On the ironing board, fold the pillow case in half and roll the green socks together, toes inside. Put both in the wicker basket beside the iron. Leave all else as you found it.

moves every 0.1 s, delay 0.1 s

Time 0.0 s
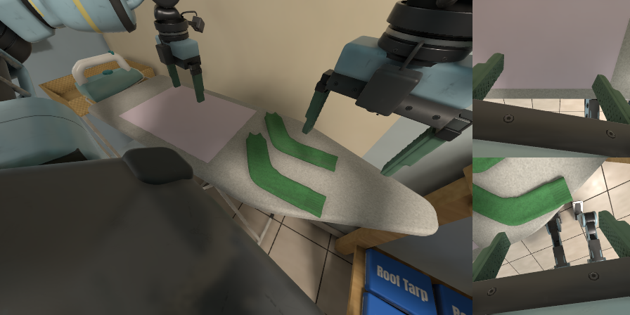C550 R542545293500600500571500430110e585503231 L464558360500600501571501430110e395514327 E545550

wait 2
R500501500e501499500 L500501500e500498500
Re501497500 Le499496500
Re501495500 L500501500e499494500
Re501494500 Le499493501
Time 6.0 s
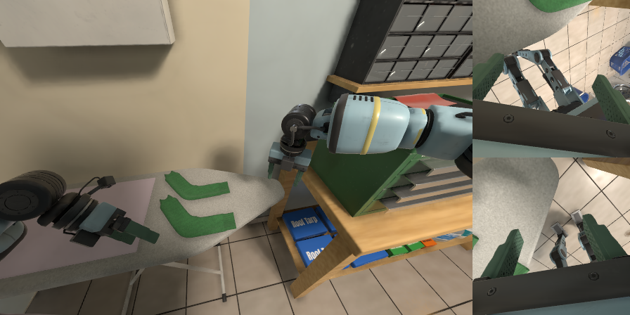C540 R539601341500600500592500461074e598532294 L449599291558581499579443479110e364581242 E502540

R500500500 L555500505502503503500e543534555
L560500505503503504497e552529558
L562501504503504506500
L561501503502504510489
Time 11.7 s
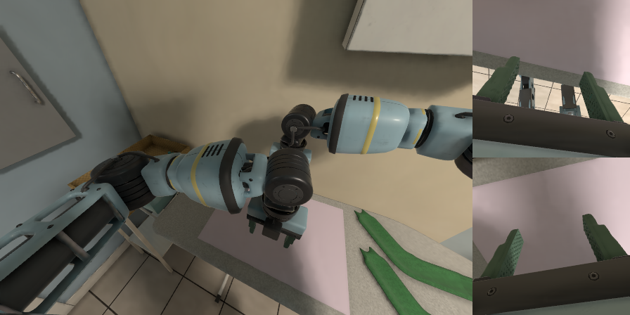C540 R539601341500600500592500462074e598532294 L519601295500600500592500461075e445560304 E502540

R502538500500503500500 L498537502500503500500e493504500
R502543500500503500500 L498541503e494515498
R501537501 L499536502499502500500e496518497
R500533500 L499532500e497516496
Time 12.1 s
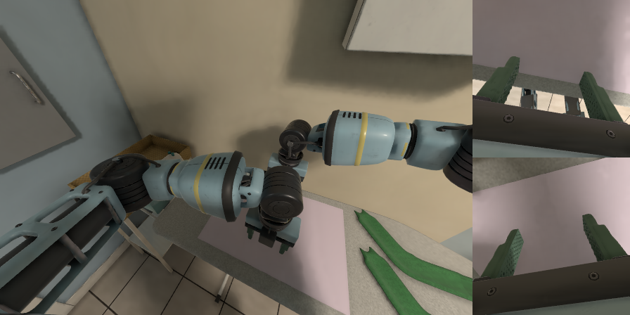C540 R540615341500600500591500458074e597540296 L519615295500600500591500459075e443565304 E502540

R500528500 L500528500
R500521500 L500522500
R500518499500500501482 L500517500500500499481
R500509501 L500509501
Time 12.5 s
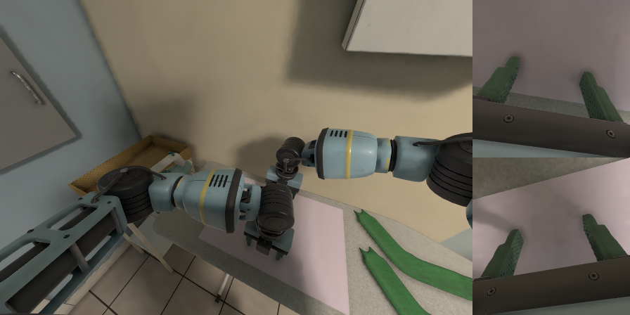C540 R540627341500600500591500458074e596545297 L519627296500600499591500458074e442570302 E502540

R501505502500500500490 L500505501500500500490
R500504502500500500490 L501505501500500500490
R501504503500500500490 L501505502500500500490
R502504502500500501490 L502505502500500500490
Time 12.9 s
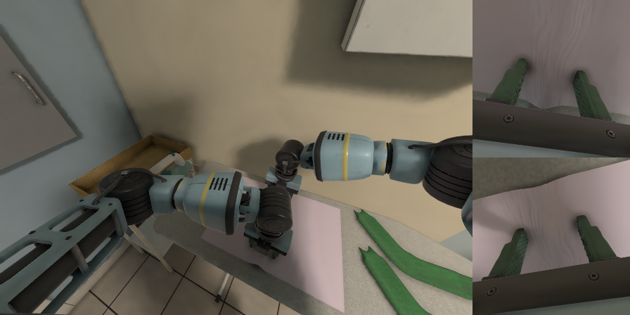C540 R540628342500600500591500458048e596546297 L519627297500600500591500458048e443570303 E502540

R502504502500500501490 L501505503500500500490
R502504503500500500490 L501505503500499500490
R501504503500500500490 L501505503500499500490
R501504504500500500490 L501505504500500500490
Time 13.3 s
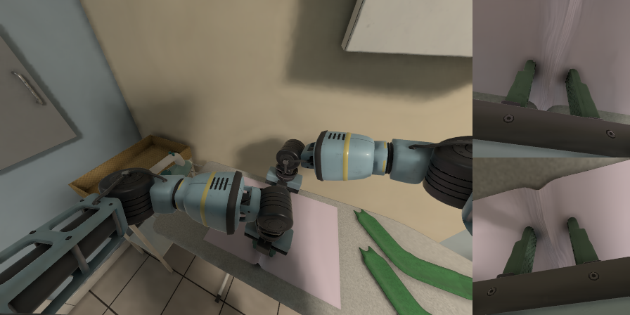C540 R540628342500600500591500458034e596546298 L519627297500600500591500458030e443570303 E502540

R502504504500500500490 L501505504500500500490
R502504503500500500490 L501505504500500500490
R502504502500500500490 L500505502500500500490
R501504502500500500490 L500505502500500500490
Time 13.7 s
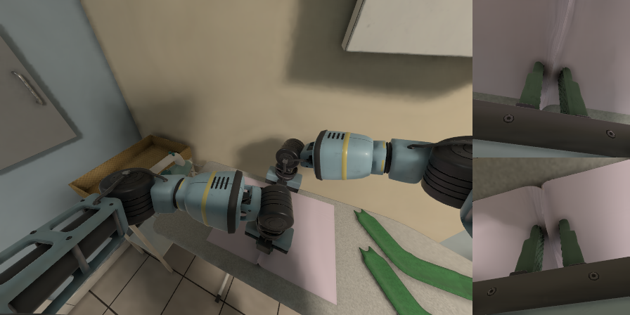C540 R540628343500600500591500458015e596546298 L520627298500600500591500458014e443570303 E502540

R501504501500500500492 L500505501500500500494
R501504501500500500494 L500505501500500500495
hold
hold
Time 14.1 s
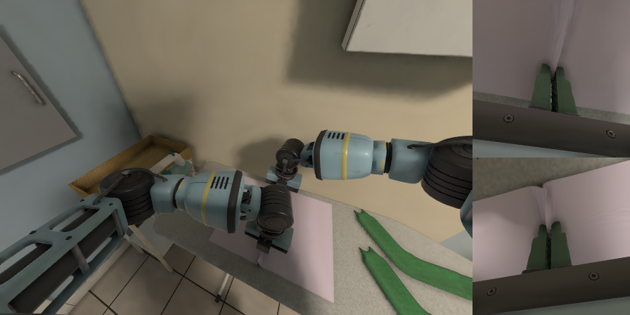C540 R540627343500600500591500458003e596546298 L519627298500600500591500458004e443570303 E502540

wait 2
R502482500 L501483499
R503461500 L501461498
R505447499 L503448497e505471506
R507449496501500500500 L505449493500500500500e508471505
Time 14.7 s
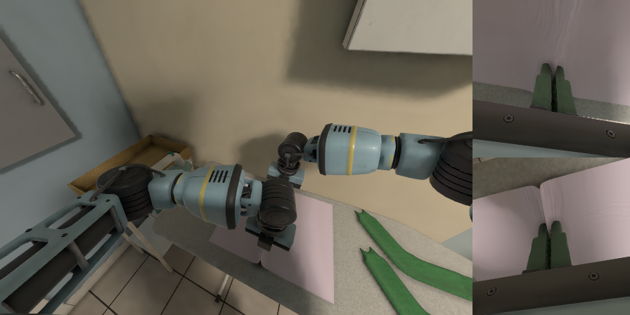C540 R541616342500600500591500458002e598539295 L520616297501600501591500458003e444563304 E502540

R510450495503500499500 L509450493502500499500e512472503
R514451495504500497500 L513452493504500498500
R516453494505501497500e514472485 L515454492505500498500e515464500
R516456494505501497500e514474484 L514457492504500498500e514458499
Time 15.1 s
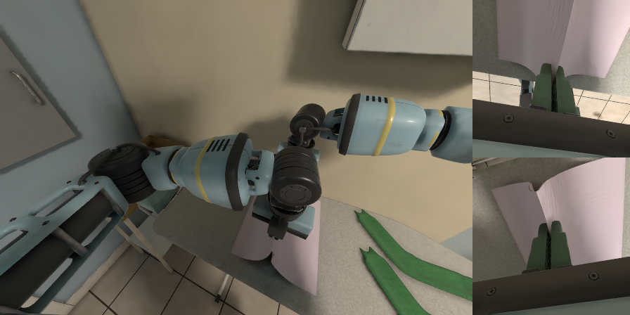C540 R545595340502600505591500458002e605527290 L524594294503600505591500458003e449549305 E502540

R512463495505500498500e510480487 L511464493504500498500
R506474498503500498500 L505475496503500499500
R496487504 L495488502
R486502508 L485502507499500500500
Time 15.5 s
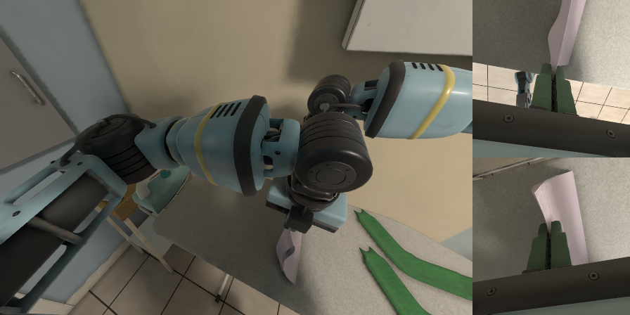C540 R549580338504599510591500458002e606521287 L528580293505599511591500458003e451539305 E502540

R477515513499500500500 L476515512498500500500
R471524516499500501500 L470525515498500501500
R467531517498500501500 L466532516497500502500
R466534517498500501500 L465535516496500502500
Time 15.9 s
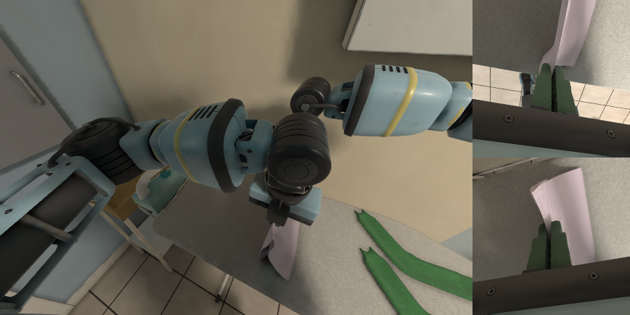C540 R538588343504600508591500458002e595526294 L517587297504599509591500458003e439546306 E502540

R466537517498500501500 L465538516497500501495
R468538516498500501500 L466539516497500501500
R468538516498500502500 L466540515497500502500
R468537516498500502500e461524511 L467540515497500502500e469518493
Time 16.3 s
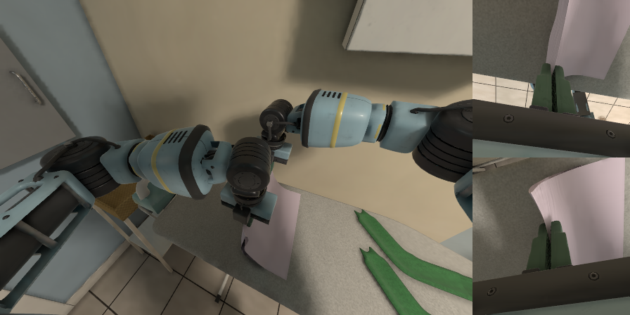C540 R524604350502600504591500458002e579537301 L503603304503600505591500458002e423556304 E502540

R469534515498500502500 L468537514496500502500e471515492
R471530514498500501500 L469533514
R474526513 L471528513498500501500
R476522512 L474525511e478516490
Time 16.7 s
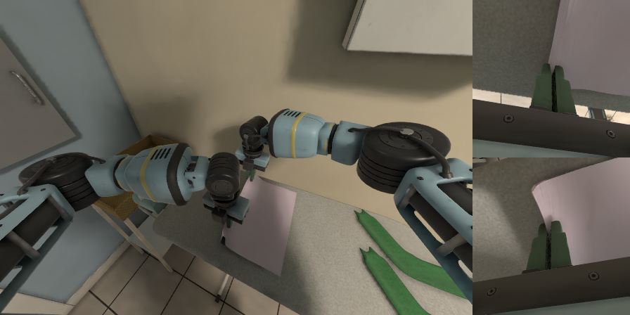C540 R510618357500600500591500458002e561548303 L489618311501600501591500458002e412562300 E502540

R478516511 L476519511e481513491
R480513510 L479515509
R488507506 L487509505
hold
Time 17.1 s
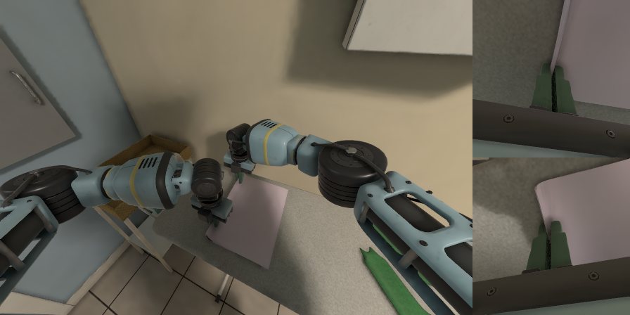C540 R501625361500600500591500458003e547554302 L480625315501600500591499458002e405566297 E502540

hold
L500501500
hold
hold
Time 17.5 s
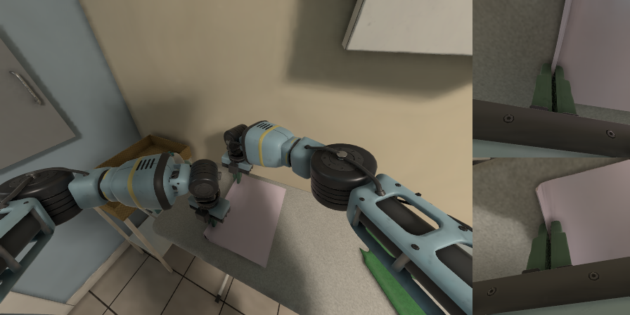C540 R501625361500600500591500458003e547554302 L480625315500600500591500458002e405566297 E502540

hold
hold
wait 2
R497501503500500500519 L496500501500500500520
R493500504500500501500 L493500503500500501500
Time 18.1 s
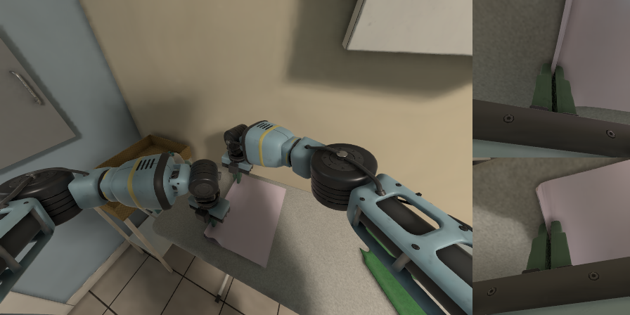C540 R501625361500600500591500458003e546554301 L479625315500600500591500458002e404566297 E502540

R488499505501500503500 L488499506501500503500
R485498507502500505500 L485497508502500505500
R483498507503500506500 L484497508503500506500
R483495507503500506500 L484495508503500506500
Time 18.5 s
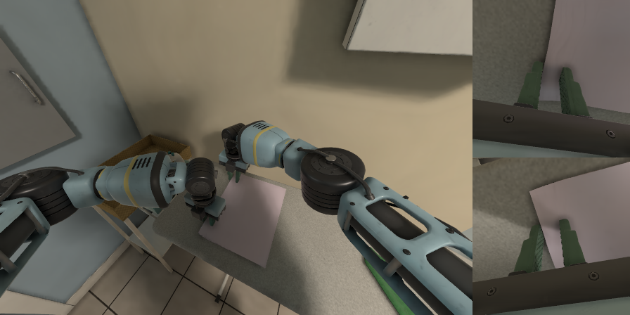C540 R496624364495600502590506458022e541556300 L474624317495600502591505458022e403564296 E502540

R486481507503500506500 L486481507503500506500
R491466505502500505500 L488467506503501505508
R511463495500500499500 L492470504501503501500
R531468485497500493500 L496481502498506498511
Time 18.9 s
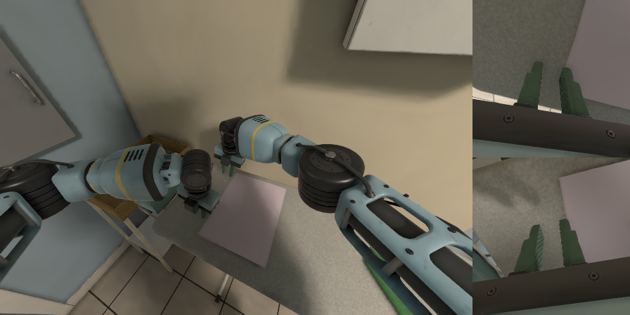C540 R491614366488599505590513458022e545549301 L468615320488599507589514457030e400558296 E502540

R544473480496500491500 L498485502497508496500
R549475478496500492500 L497484502497508496509e491490496
R549480474497500495500 L497484501497509496500
R547485470498500498505 L499485500497509495504
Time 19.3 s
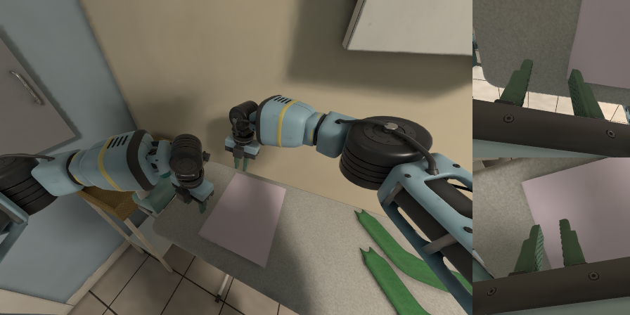C540 R509602357499600501591501458022e568537303 L467608321494600504584507447048e397554295 E502540

R542492463499497499500 L501487499497509496500
R535494458499493500507e553484485 L505487498498508497500
R526496451499489500500 L509490495499508498500
R518498444499487500506 L512492494499509500500
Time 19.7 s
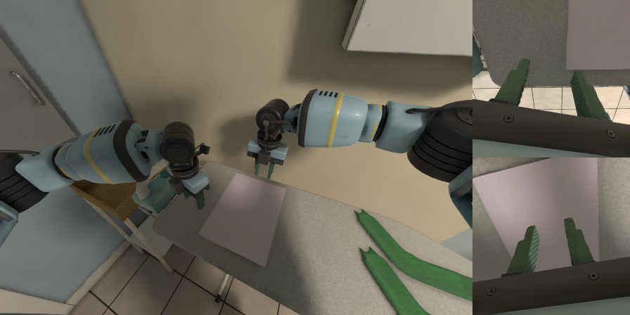C540 R526598341499600501593501464033e591530297 L468602320500600500577500436052e396553295 E502540

R514499441499486499500 L514492493500509500500
R512500440499486499506 L516493492500509500500
R511499440499486500500e525493484 L516494492500509500500
R511499440499486500506e523493484 L516494492500508500500
